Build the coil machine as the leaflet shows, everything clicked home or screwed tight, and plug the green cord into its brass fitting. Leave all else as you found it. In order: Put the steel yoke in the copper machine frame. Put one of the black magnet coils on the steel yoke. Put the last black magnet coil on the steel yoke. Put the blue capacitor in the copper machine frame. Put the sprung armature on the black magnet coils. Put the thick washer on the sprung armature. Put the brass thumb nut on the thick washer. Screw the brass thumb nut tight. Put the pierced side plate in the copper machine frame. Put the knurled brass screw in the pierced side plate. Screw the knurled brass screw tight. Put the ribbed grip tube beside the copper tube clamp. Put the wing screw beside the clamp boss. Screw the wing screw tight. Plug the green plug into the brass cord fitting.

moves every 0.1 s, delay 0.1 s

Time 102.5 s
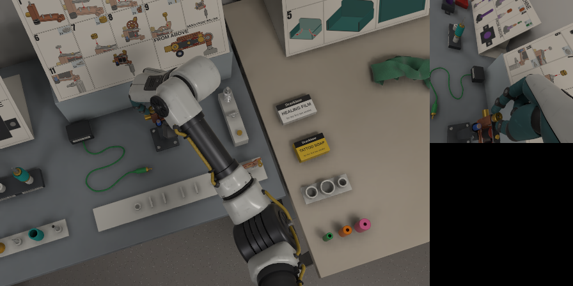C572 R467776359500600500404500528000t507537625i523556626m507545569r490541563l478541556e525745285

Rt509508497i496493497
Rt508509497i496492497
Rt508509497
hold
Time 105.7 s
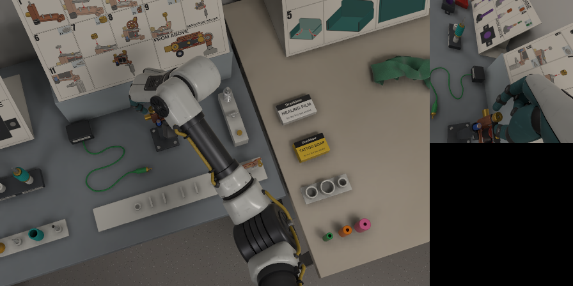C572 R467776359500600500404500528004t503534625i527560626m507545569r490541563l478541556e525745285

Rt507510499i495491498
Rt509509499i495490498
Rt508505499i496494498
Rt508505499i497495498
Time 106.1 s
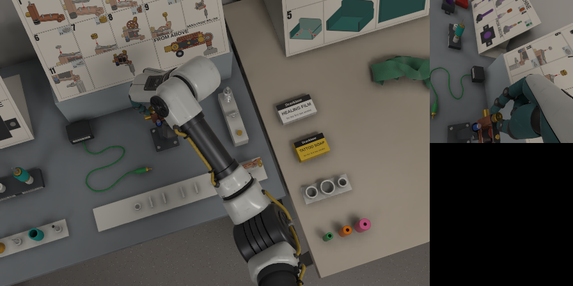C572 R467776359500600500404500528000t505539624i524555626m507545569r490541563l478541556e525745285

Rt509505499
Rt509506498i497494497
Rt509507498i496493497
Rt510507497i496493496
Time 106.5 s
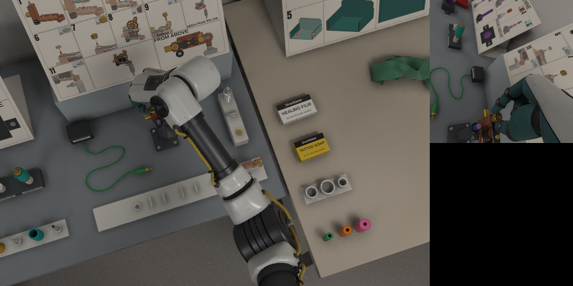C572 R467776359500600500404500528000t508537625i522557626m507545569r490541563l478541556e525745285

Rt509508497i496492497
hold
Rt506510497
Rt502498500i499502500
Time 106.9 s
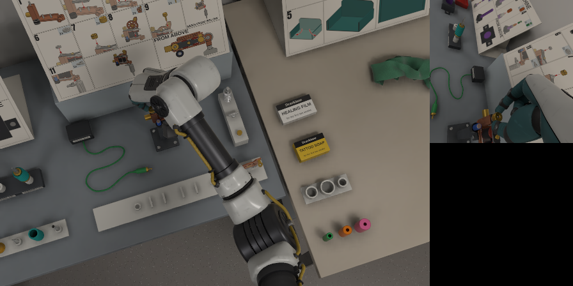C572 R467777359500600500404500528003t514534624i516559626m507545569r490541563l478541556e525745285

Rt502495500i499505500
Rt501495500i500504500
Rt496498500i504502500
Rt490502500i509499500
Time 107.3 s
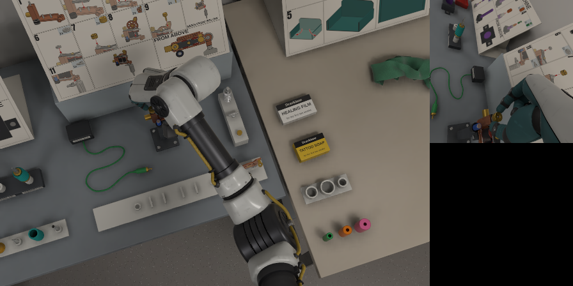C572 R467776359500600500404500528009t515530625i515563626m507545569r490541563l478541556e525745285

Rt487506500i511495500
Rt491507500i508494500
Rt498508499i502493499
Rt505509499i497491498
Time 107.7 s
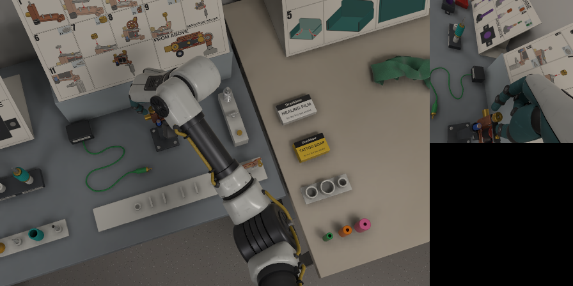C572 R467777359500600500404500528002t502535625i527558626m507545569r490541563l478541556e525745285

Rt508510498i495490497
Rt509505499i496494498
hold
Rt509505499i497495498
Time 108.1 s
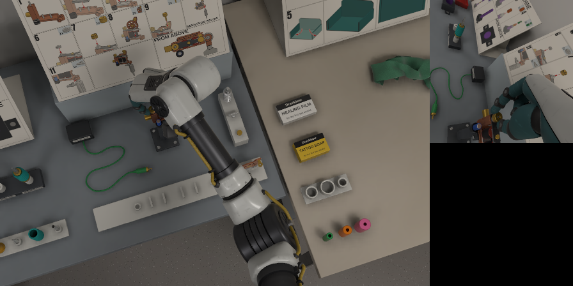C572 R467776359500600500404500528000t506539624i524555625m507545569r490541563l478541556e525745285

Ri497494497
Rt509506498i496494497
Rt509507498i496493497
Rt510508497i496492497
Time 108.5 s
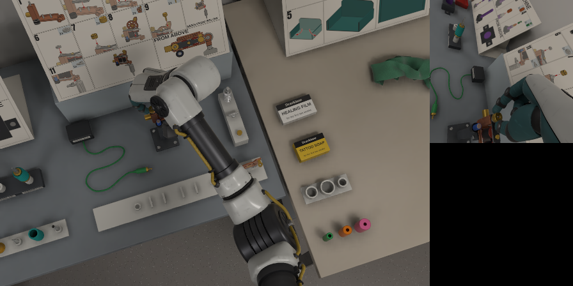C572 R467776359500600500404500528000t509536624i521558625m507545569r490541563l478541556e525745285

hold
Rt508510497
Rt504499500i499501500
Rt503496500i499504500
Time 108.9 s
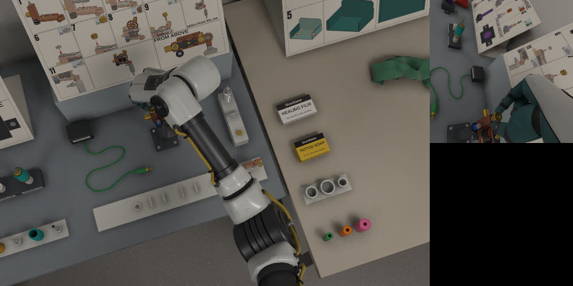C572 R467777359500600500404500528003t514535625i516559626m507545569r490541563l478541556e525745285

Rt502495500i499505500
Rt498497500i502503500
Rt491500500i507500500
Rt488504500i511496500
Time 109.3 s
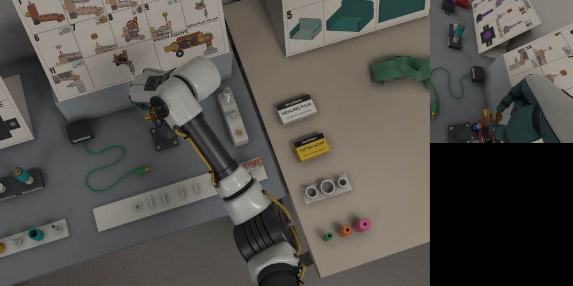C572 R467776359500600500404500528010t515530625i517564626m507545569r490541563l478541556e525745285

Rt488506500i510494500
Rt495507499i505494499
Rt503509499i499492498
Rt508510498i495490497
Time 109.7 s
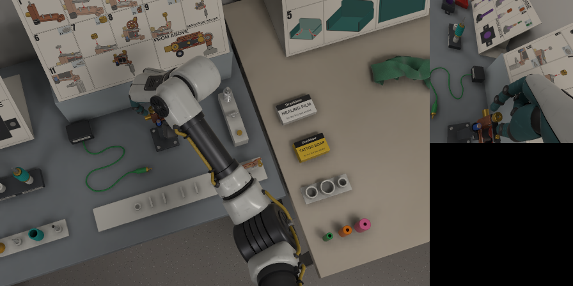C572 R467776359500600500404500528000t502536624i527557625m507545569r490541563l478541556e525745285

Rt509506499
Ri496494499
Rt508505499i497494498
Rt508506499i496494498
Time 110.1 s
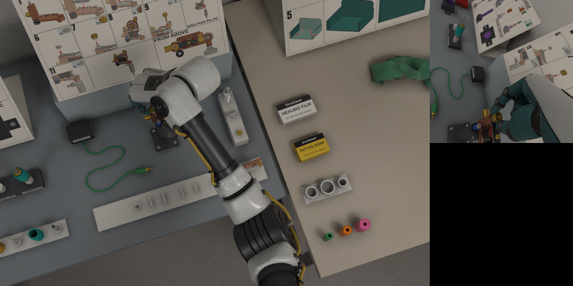C572 R466776359500600500404500528000t506538624i524555626m507545569r490541563l478541556e525745285

Rt509506498i496494497
Rt510507498i496494497
Rt510508497i496493496
Rt509509497i497492497
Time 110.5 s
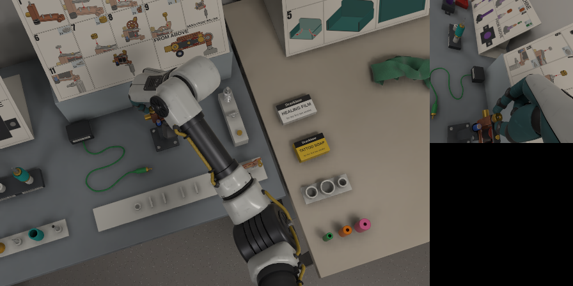C572 R466776359500600500404500528001t509535625i520558626m507545569r490541563l478541556e525745285

Rt508510497
Rt505500500i499500500
Rt503497500i499502500
Rt503495500i499505500
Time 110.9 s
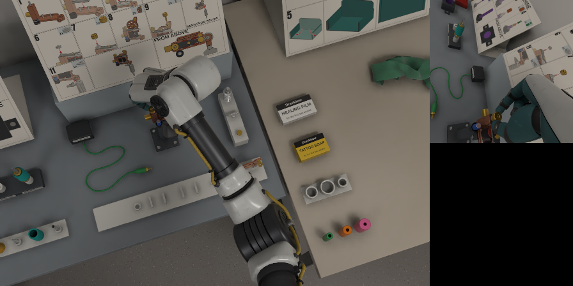C572 R467776359500600500404500528004t514534625i516560626m507545569r490541563l478541556e525745285

Rt500496500i500504500
Rt494498500i505502500
Rt489502500i510498500
Rt488506500i511494500
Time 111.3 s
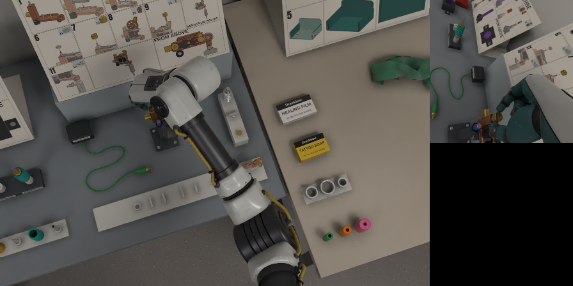C572 R467776359500600500404500528010t512530625i518564626m507545569r490541563l478541556e525745285

Rt492507499i507493499
Rt500508500i501492499
Rt506510499i496491498
Rt509510499i495490498
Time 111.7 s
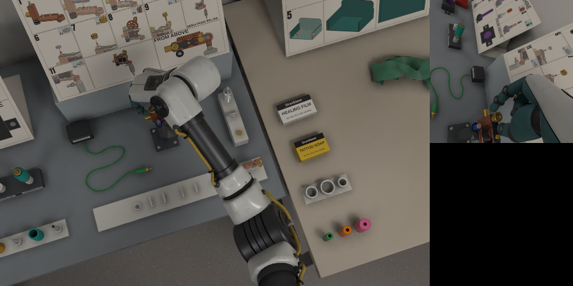C572 R467776359500600500404500528000t504538624i527556625m507545569r490541563l478541556e525745285

Rt508505499i496494498
Rt508505499
Rt509505499i497495497
Rt509506498i496494497
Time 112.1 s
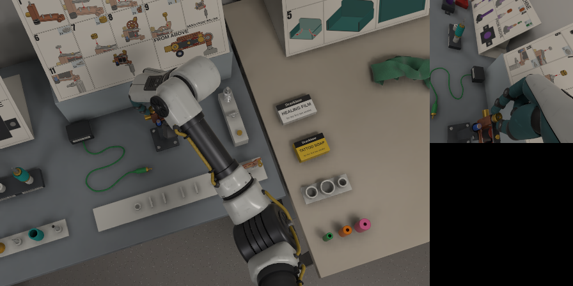C572 R466776359500600500404500528000t506538624i524555626m507545569r490541563l478541556e525745285

Rt510506498i496494497
Rt510507497i496493497
Rt510508497i497492497
Rt509509497
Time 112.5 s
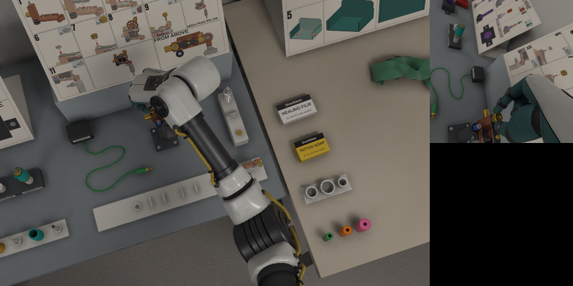C572 R466777359500600500404500528001t510535624i519558625m507545569r490541563l478541556e525745285

Rt508510497
Rt504499500i498502500
Rt504496500i498505500
Rt503495500i498505500
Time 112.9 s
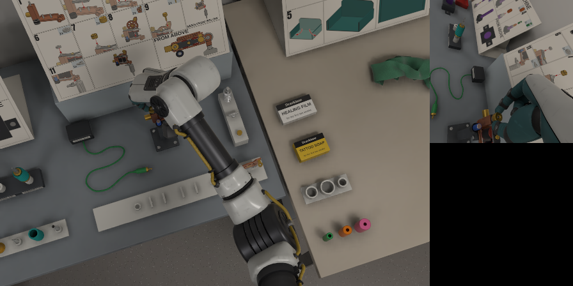C572 R466776359500600500404500528004t513533624i516560626m507545569r490541563l478541556e525745285

Rt498497500i503503500
Rt491501500i508500500
Rt487505500i511496500
Rt489506500i510494500
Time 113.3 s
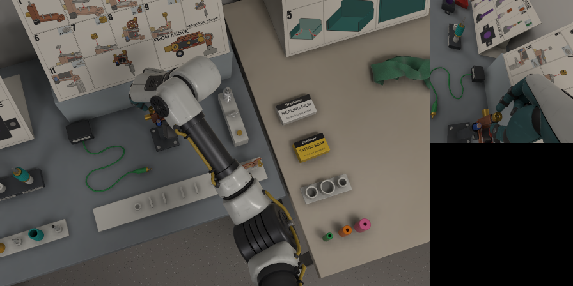C572 R467776359500600500404500528009t510531624i521563626m507545569r490541563l478541556e525745285

Rt497507500i504493499
Rt504509499i498491498
Rt508510498i494490497
Rt509506499i495493498
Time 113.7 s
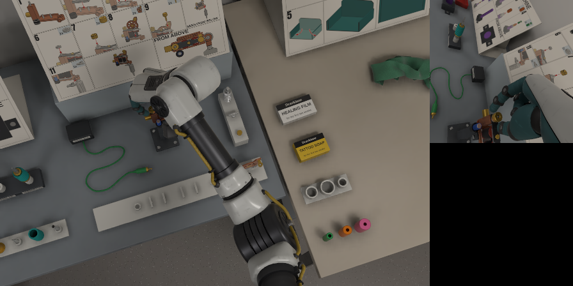C572 R467776359500600500404500528000t505539624i526555625m507545569r490541563l478541556e525745285

hold
Rt508505499i497494498
Rt509506499i497494498
Rt509506498i496494497
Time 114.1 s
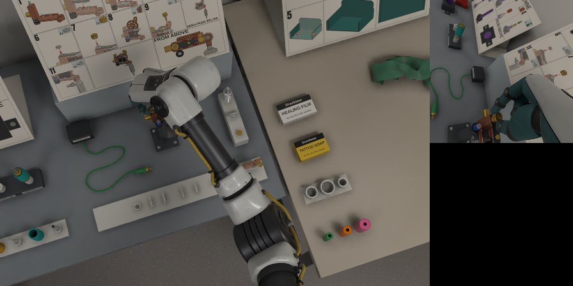C572 R466776359500600500404500528000t506538624i523556625m507545569r490541563l478541556e525745285

Rt510507498i496494497
Rt511507498i496493497
Rt511508497i497492497
hold
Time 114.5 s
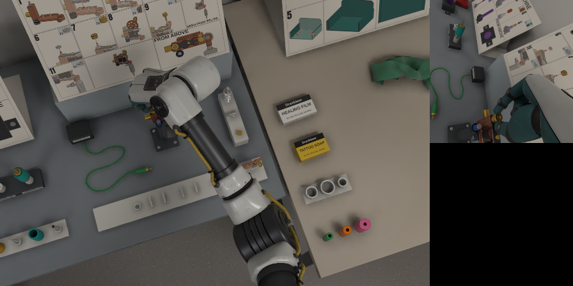C572 R466776359500600500404500528001t509535624i518558625m507545569r490541563l478541556e525745285

Rt506509497
R501498499t505504499i500497499
Rt505498500i499504500
Rt505495500i499506500
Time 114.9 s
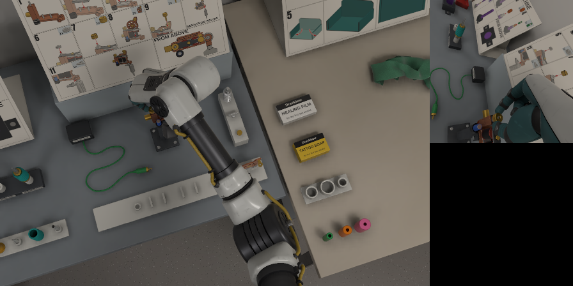C572 R467777359500600500404500528004t513534624i516560626m507545569r490541563l478541556e525745285

Rt503496500i499504500
hold
Rt499499500
hold
Rt501500500
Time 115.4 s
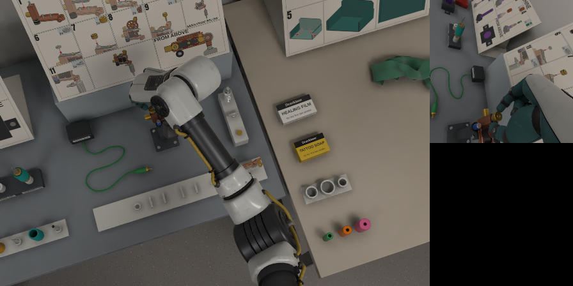C572 R467777359500600500404500528010t515530624i515564626m507545569r490541563l478541556e525745285

Rt500499500m500499503r500500502l501499502
Rm500499504r500499503l501499503
Rt499500500r500500502l501499503
R500499498r500500502
R500499497t500503500i500496500m499499501
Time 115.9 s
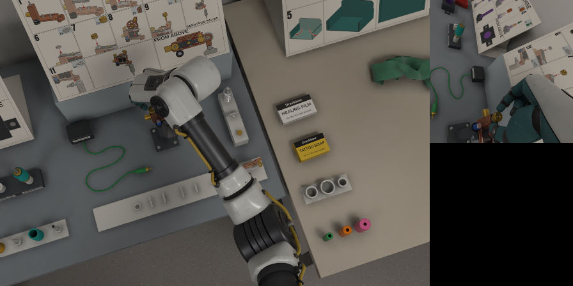C572 R467777359500600500404500528010t515529624i515564626m507544573r490540565l479540559e525745285

Rt500504500i500495500
Rt500504500i500494500
Rt500504500
Rt500504500i500499499
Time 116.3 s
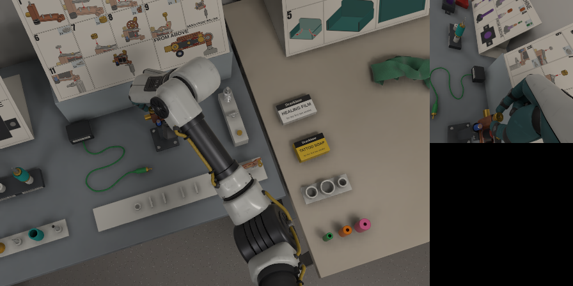C572 R466777359500600500404500528004t515533625i515560626m506543574r490540566l479539559e525746284

Rt500502499i501494498
Rt501507497i502489496m500500498r500500498l500500499
Rt501513495i503483494m501500497r500500497l500500497
Rt501514495i503482494
Rm500500497r500500497
Ri502484494m500500497r500500497l501501498
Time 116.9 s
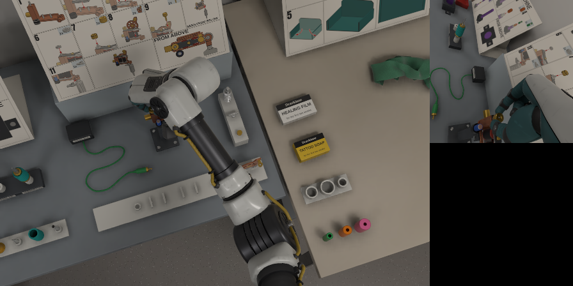C572 R466777358500600500404500528002t515534624i516558626m507543571r490540563l479540557e525746284

R501498499500504500500m500500497l501501498
R501498499500509500500m500500497r500500497l501501498
R501498499500512500500t502514495m500500497l500500498
R501498498500513500500m500500497r500500497l500500498
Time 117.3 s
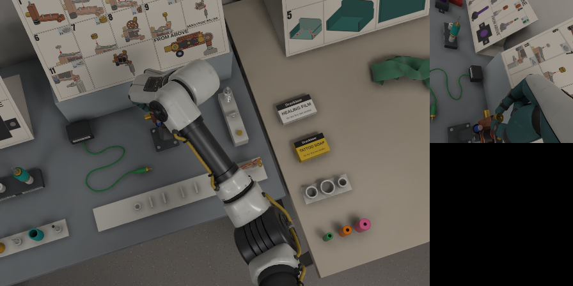C572 R466777359500600500407500537002t515534624i516558626m507544567r490540560l479541554e526747283

R501498498500513500500
R501498498500513499500i503484494m500500497r500501498l500501498
R501497498500512499500
R501498498500513500500
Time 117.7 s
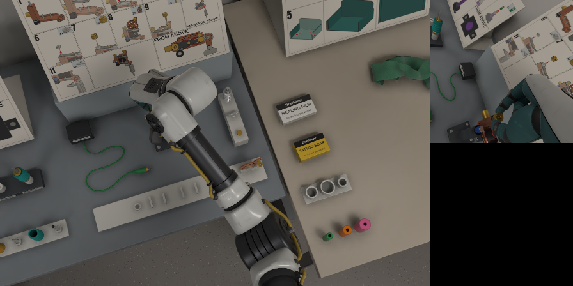C572 R466777359500600500415500553002t514535623i516558626m507544564r491541557l479541552e526750281

R501498498500513500500m500501499r499501499
R501498498500513500500
R500498498501513499500
R501498498501513499500t505514496r500501499
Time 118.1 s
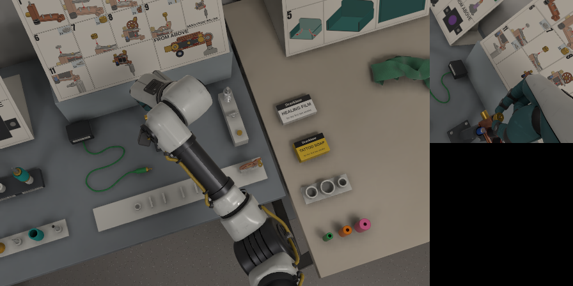C572 R466777358500600500426500567002t513535623i517558626m507545563r490542557l479542551e526753279

R501498498500513499500
R501498499500512500500
R502498499500509500500
R502498499
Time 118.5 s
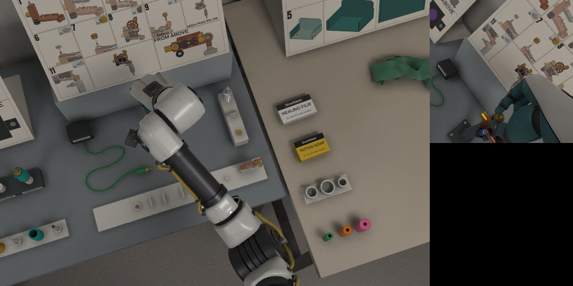C572 R466777358499600500437500578001t515535624i517558626m507545563r490542556l479542551e524754277

hold
hold
R500498498500500500500
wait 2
R501498499
R500498498
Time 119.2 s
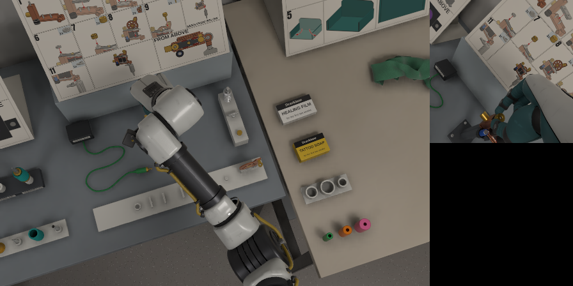C572 R466777358499600500438500578001t516536624i517558625m507545563r490542556l479542551e523754276

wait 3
Rt500508497i501489496
Rt500503499i500496499
Rt500499500i500501500
Rt500497500i500503500
R501498499t500495500i500504499
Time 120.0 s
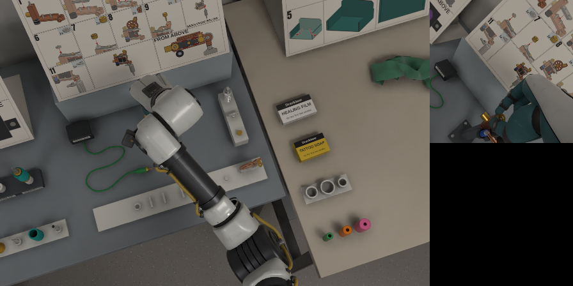C572 R466777358499600500438500578001t518536623i516559626m507545563r490542556l479542551e523754276

Rt498493500i499506499m500501503r500498503l500499503
Rt498495501i499506500m500500505r500498506
Rt498497501m500499508r500498506l501497504
R500497498t498498501i499501501m500499505r500500503l501499505
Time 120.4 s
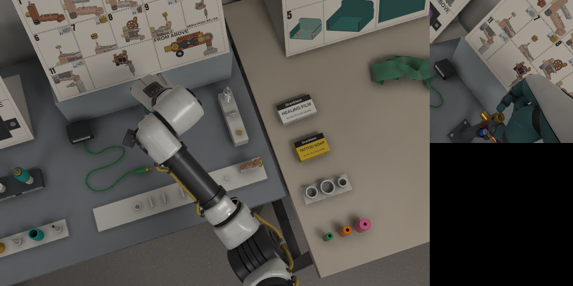C572 R466777358500600500438500578011t516530624i516566625m507545567r490540560l478540554e523754276

R501490499r500500502l500499504
R502483499t499503500i500495500m499500504r500500504l500500504
R507481497501501499500t500505499i501495499l500500502
R514485494501502499500t500503500
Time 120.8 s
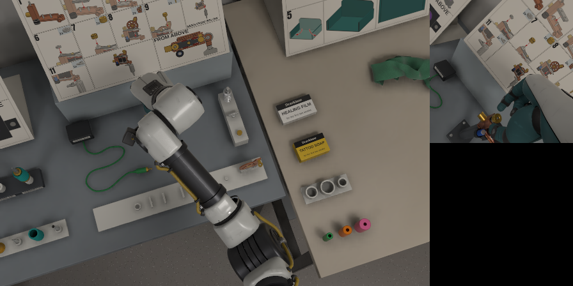C572 R466773358500600500438500578009t515530625i515564626m506544572r490540565l479539559e524753277

R529492489500505500500t501505499i501494499
R542499484500507500500t500499500i499500500
R549509481500509500500t500503499i500497499
R550516481500509500500t499498501i499503501
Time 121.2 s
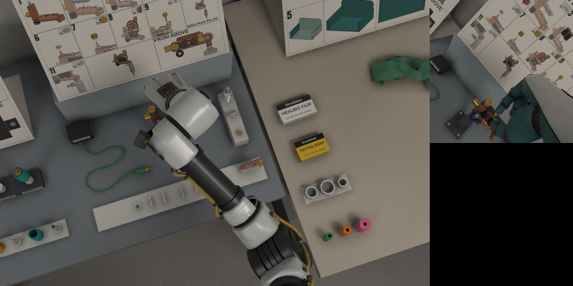C572 R479771354500600501444499583004t515533624i516560625m506544574r490540566l479539560e543755276

R547524481500509500500
R544529482499508500500
R542533483499508500500t500499500
R541534485499508500500
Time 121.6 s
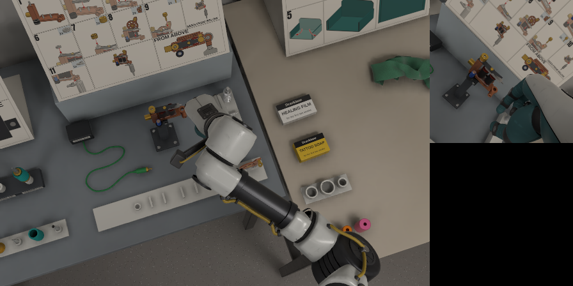C572 R498782347500600501454499589006t515532625i515562626m506544574r490540566l479539560e571748272

R541535485500508500500
R541535485500507500500
R537533486500506500500
R532531488499506500500
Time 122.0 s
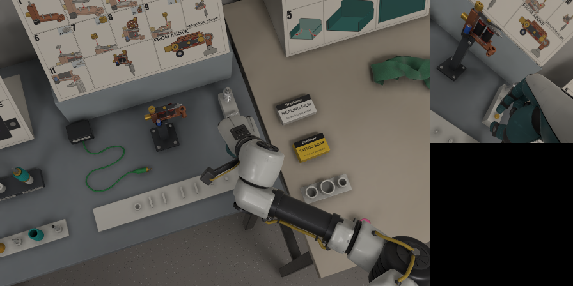C572 R514796342500600501464499593007t515532624i515562626m506544574r490540566l479539560e588734269

R522526491499505500500
R512520495
R504512497500501500500
hold
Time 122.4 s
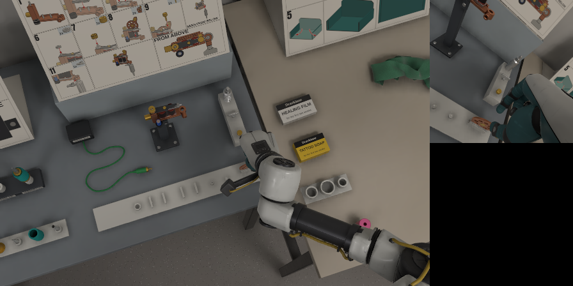C572 R522806339500600500469500595007t515532624i515562626m506544574r490540566l479539560e590736265

hold
hold
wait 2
R499499500
R499499501
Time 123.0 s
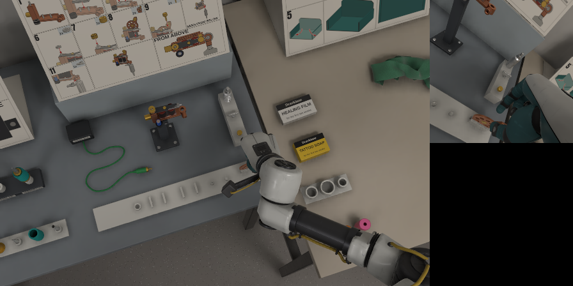C572 R523807339500600500469500595007t515532624i515562626m506544574r490540566l479539560e590737264

hold
hold
hold
R499506500
R499513500500499500500
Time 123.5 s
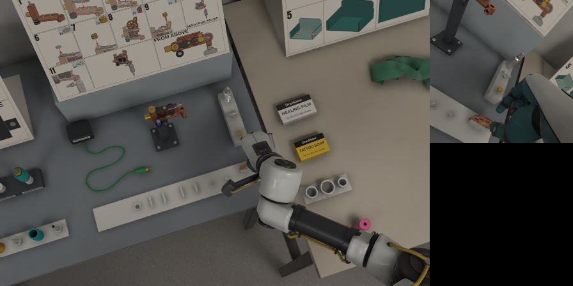C572 R523807339500600500469500595007t515532624i515562626m506544574r490540566l479539560e589739264

R499517500
R499515499
R499509499
hold
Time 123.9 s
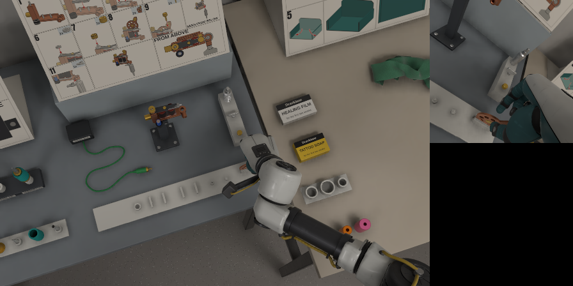C572 R523814339500600500468500595007t515532624i515562626m506544574r490540566l479539560e586747259

hold
Rt500506500i501494500
hold
Ri501493500
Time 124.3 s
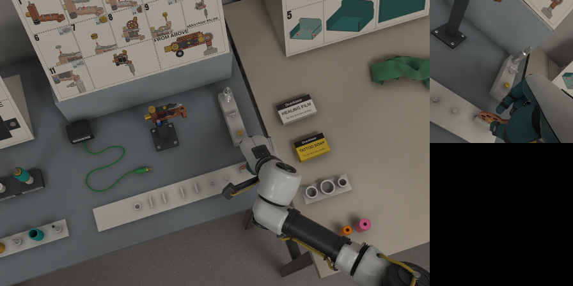C572 R523814339500600500468500595001t515535625i516558626m506544574r490540566l479539560e586747259

Rt500505500i500493500
Rt500505500i500494499
Rt500505500
Rt501504498i501494498
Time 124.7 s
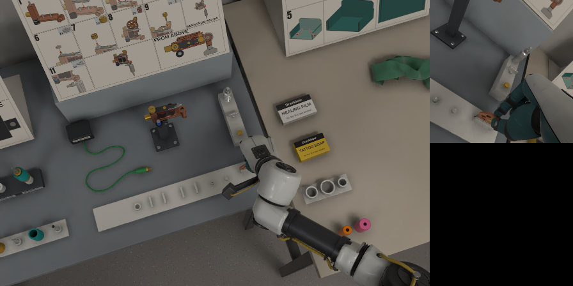C572 R523814339500600500468500595000t515538625i516552626m506544574r490540566l479539560e586747259

Rt502511496i502491497m501500498r500500498l500500498
Rt502516493i503486494m501500497r500500497l501500497
Rm500500497
Rm500500497r500500497l501501497
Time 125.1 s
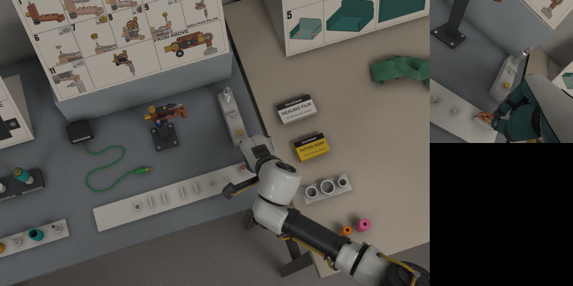C572 R523814339500600500468500595000t516538624i519551626m507544571r490540563l479539557e586747259

Rm500500497r500500497
Rm500500497l500500498
Ri500485494m500500497r500500497l500500498
hold
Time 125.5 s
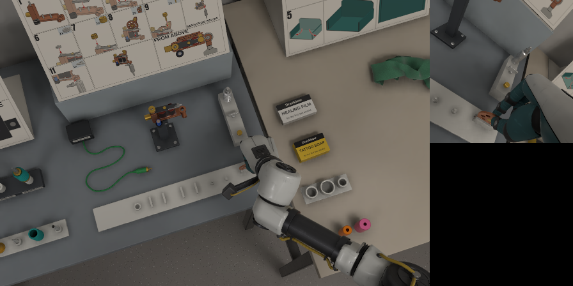C572 R523814339500600500468500595000t516539624i518552626m506544568r490540560l479540554e586747259

Rm500500497r500501497l500501498
R499493500
R500484500t502514495m500500497l500501498
R497475503r499501499
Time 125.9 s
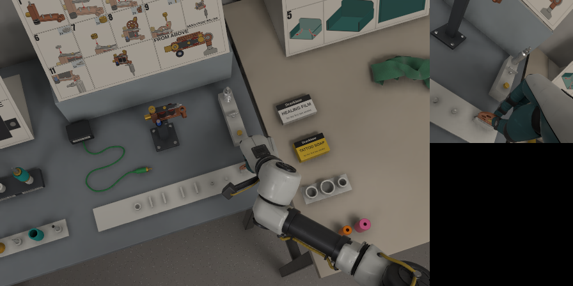C572 R523812339500600500468500595000t515539624i516552626m506544565r490541558l479541552e587744261

R492471508
R484469518501500500500
R476467528502500500500m500501499r500501499l500501499
R471466535
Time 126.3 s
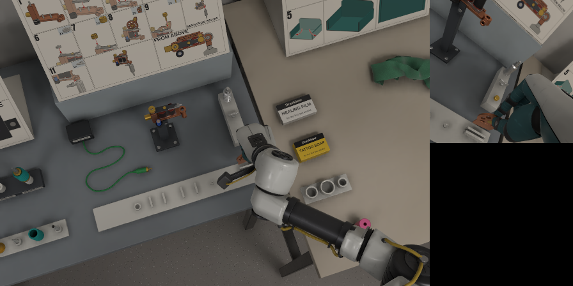C572 R518801346500600501468499595000t515539624i516552626m506544563r490542557l478541551e585741267

R468466536502501500500
R468467536
R467468535502501500500
R466468534502500500500
